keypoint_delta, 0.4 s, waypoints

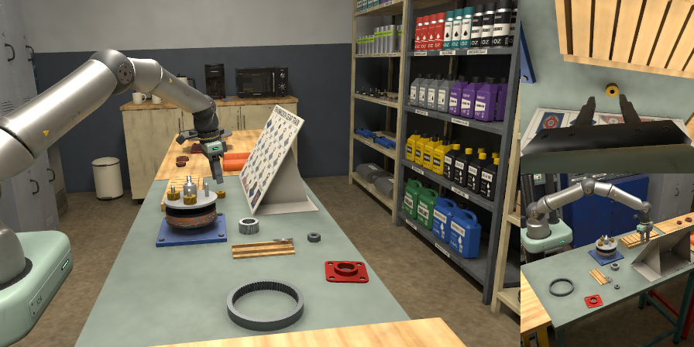R -147 356 1272, 13 99 4, -33 0 94, 44. Base. Camera 1247, -1 26 96, 100 3 0

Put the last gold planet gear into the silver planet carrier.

R504515512505499505501499504 B500500500
